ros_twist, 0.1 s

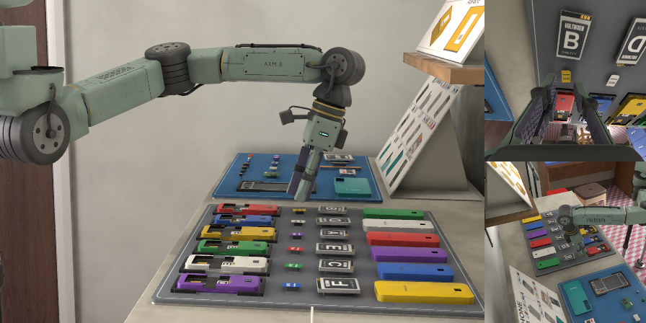R 710 118 55, -29 1 -96, -3 -100 0, 25. Base. Camera 551 -1239 369, 3 98 -19, 100 -3 1

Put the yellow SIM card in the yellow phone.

twist: {linear: {x: 0.005, y: -0.002, z: -0.012}, angular: {x: 0.00, y: 0.00, z: 0.00}}
gripper: {position: 0.025}
cmd_vel: {linear: {x: 0.000, y: 0.000}, angular: {z: 0.00}}
